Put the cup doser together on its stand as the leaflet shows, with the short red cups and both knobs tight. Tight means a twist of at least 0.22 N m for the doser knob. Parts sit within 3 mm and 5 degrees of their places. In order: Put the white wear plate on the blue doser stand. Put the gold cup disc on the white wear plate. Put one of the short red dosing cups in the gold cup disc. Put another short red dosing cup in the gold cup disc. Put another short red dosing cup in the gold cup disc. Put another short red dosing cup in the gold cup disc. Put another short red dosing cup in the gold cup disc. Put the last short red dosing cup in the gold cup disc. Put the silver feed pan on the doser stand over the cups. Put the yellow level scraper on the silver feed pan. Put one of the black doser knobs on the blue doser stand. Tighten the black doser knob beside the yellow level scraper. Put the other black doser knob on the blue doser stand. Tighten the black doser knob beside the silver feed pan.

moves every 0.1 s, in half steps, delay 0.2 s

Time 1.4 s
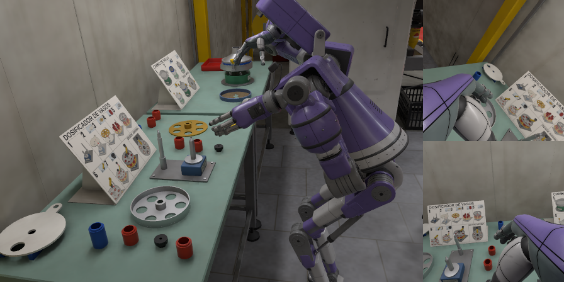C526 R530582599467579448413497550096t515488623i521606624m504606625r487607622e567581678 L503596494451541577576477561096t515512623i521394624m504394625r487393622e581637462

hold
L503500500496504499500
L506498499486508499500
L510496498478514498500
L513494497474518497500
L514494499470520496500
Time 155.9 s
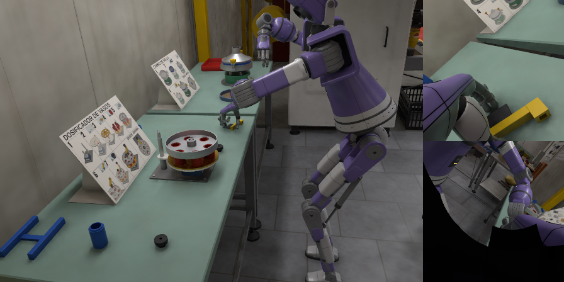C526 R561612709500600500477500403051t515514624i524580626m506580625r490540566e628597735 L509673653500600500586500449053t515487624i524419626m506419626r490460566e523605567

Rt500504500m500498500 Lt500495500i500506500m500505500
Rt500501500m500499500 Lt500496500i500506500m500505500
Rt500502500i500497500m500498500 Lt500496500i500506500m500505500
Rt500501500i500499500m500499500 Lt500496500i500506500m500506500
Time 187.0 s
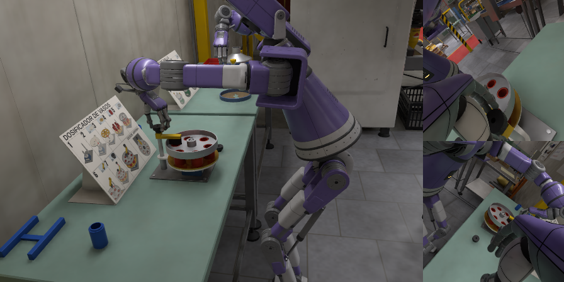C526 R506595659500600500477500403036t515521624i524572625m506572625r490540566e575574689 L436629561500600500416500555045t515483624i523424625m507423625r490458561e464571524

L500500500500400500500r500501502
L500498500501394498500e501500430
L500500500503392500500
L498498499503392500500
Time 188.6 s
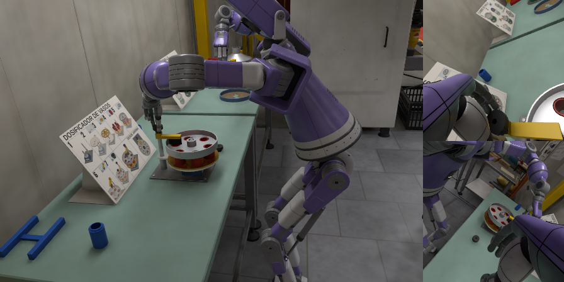C526 R506595659500600499477500403036t515521624i524572625m506572625r490540566e575574689 L436629561499600499541499409045t515483624i523424625m507423625r490460566e478557477

L497500500500422503500e485536506
L496496499502410501500
L508496509502422501500
L528498529500456500500
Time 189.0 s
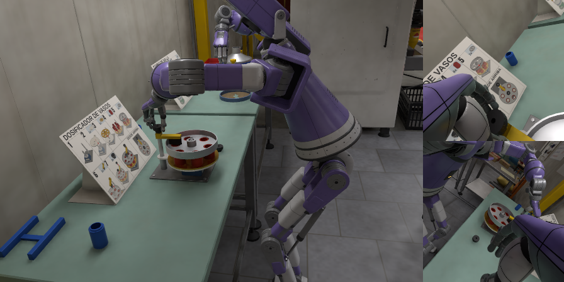C526 R506595659500600500477500403036t515521624i524572625m506572625r490540566e575574689 L436629561500600499580500440045t515483624i523424625m507423625r490460566e477561476

L543496536e480488540
L546498523e492488525
L544500503m499503500e501490506
L540502486500500500500
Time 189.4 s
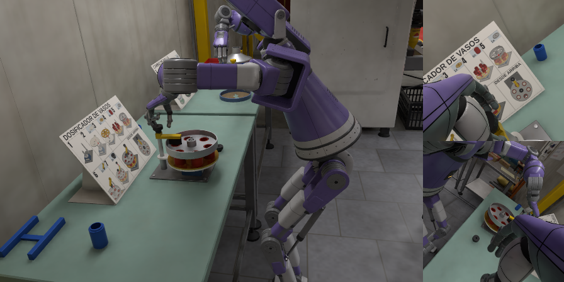C526 R506595659500600500477500403036t515521624i524572625m506572625r490540566e576573689 L441628565500600500596500472046t515483624i523424625m507421626r490460566e472561485

L532502467m499505499
L518502447m498506499
L495502434m497506499
L475504433
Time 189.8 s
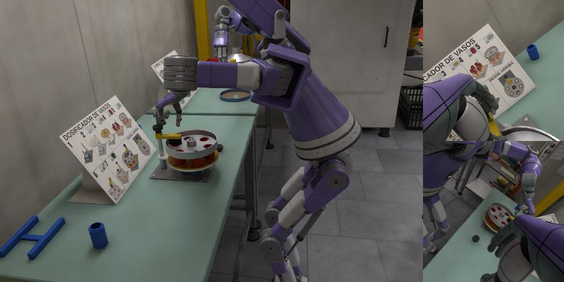C526 R506595660500600499477499403036t515521624i524572625m506572625r490540566e576574689 L449628565499600501596501471046t515483624i523424625m509420626r490460566e473560483

L463506451m498497501
L453504472i500495500m500497500e513498485
L451504493i500492501m501497500
L456502513i501489501
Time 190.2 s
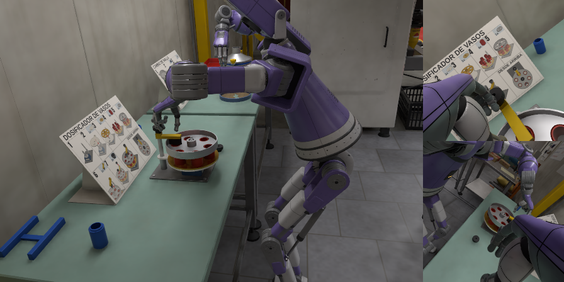C526 R506595659500600500477500403036t515521624i524572625m506572625r490540566e575574689 L447628553499600501596501471040t515483624i523430625m505426625r490460566e480563472

L469502521i502487502
L484500516i502490501
L496500507i502494500
Li502498500
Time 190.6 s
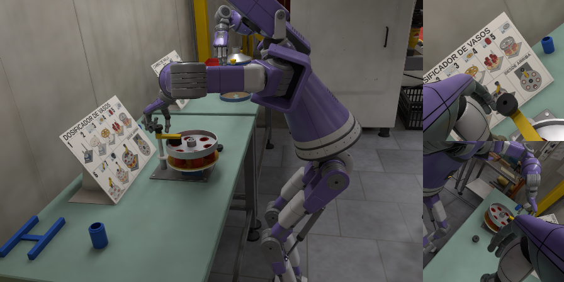C526 R506595659500600500477500403036t515521624i524572625m506572625r490540566e575574689 L438628553500600500596501472045t515483624i523423625m506423625r490460566e478562474

Li500503500
Li499506500
L499500502
L501500521i499506499
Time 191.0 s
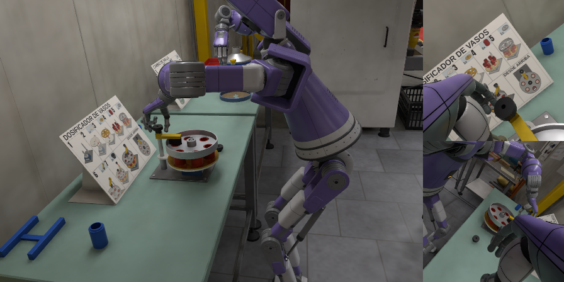C526 R506595659500600500477500403036t515521624i524572625m506572625r490540566e575574689 L438628554500600500596501472048t515483624i525417626m506423625r490460566e478562475

L504502545
L514502558i500505499
L527500559i501506500
L536500538e485492534
